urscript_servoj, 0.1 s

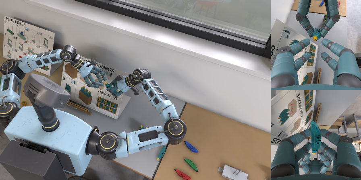R joints 99 66 -87 115 -52 65 45, 425 -109 263, 0 71 -71, -100 0 0, 15, tips 18 -16 130, 19 16 130, -19 15 131, -19 -17 131. L joints 89 37 -71 107 -71 65 -110, 429 -42 290, 0 -71 -71, -100 0 0, 24, tips 19 20 131, 19 -20 131, -19 -21 131, -19 20 131. Torso joints 712. Base. Camera -364 -469 1290, 62 18 -77, 31 -95 2
servoj([1.7211, 1.1480, -1.5158, 2.0032, -0.9045, 1.1297, 0.7823]) # right
rq_move(220) # right
set_thumb([0.018, -0.016, 0.130]) # right
set_index([0.019, 0.016, 0.130]) # right
set_middle([-0.019, 0.015, 0.131]) # right
set_ring([-0.019, -0.017, 0.131]) # right
servoj([1.5448, 0.6423, -1.2398, 1.8747, -1.2405, 1.1346, -1.9165]) # left
rq_move(200) # left
set_thumb([0.019, 0.020, 0.131]) # left
set_index([0.019, -0.020, 0.131]) # left
set_middle([-0.019, -0.021, 0.131]) # left
set_ring([-0.019, 0.020, 0.131]) # left
set_torso([0.712])
set_base([0.000, 0.000, 0.0000])

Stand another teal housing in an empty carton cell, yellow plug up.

servoj([1.7209, 1.1479, -1.5159, 2.0023, -0.9043, 1.1299, 0.7816]) # right
rq_move(254) # right
set_thumb([0.018, -0.009, 0.128]) # right
set_index([0.019, 0.005, 0.126]) # right
set_middle([-0.019, 0.003, 0.126]) # right
set_ring([-0.019, -0.005, 0.127]) # right
servoj([1.5170, 0.6119, -1.2500, 1.8484, -1.2463, 1.1090, -1.9332]) # left
rq_move(223) # left
set_thumb([0.019, 0.016, 0.131]) # left
set_index([0.019, -0.014, 0.131]) # left
set_middle([-0.019, -0.016, 0.131]) # left
set_ring([-0.019, 0.016, 0.131]) # left
set_base([0.000, 0.000, 0.0001])
